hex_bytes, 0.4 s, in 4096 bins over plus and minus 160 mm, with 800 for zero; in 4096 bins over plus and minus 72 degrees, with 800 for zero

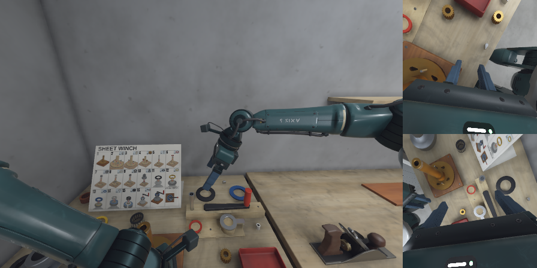R 26 277 381, -43 90 6, 15 0 99, 110. L -35 434 152, 39 91 12, 31 -1 -95, 38. Base. Head -18 19. Camera 543, 0 33 94, 100 0 0

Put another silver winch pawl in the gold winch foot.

8008008008008008000008EE8A88427437DE9A8A69800800800800800
